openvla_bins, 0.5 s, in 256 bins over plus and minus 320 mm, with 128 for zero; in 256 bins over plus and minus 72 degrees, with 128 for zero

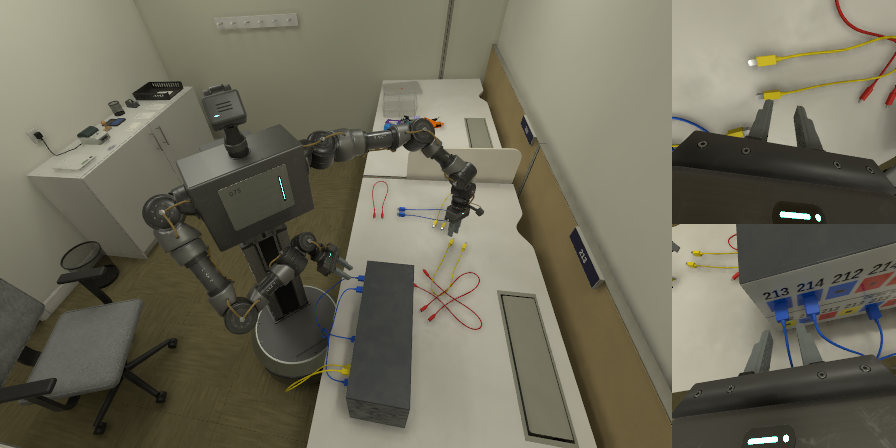R 46 180 1173, 76 54 35, -19 71 -68, 34. L 513 35 1377, 1 84 54, -79 34 -51, 30. Base. Camera 1127, -9 -70 -71

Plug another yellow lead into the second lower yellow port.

128 128 128 128 128 128 78 131 121 126 129 77 94 70 128 128 128
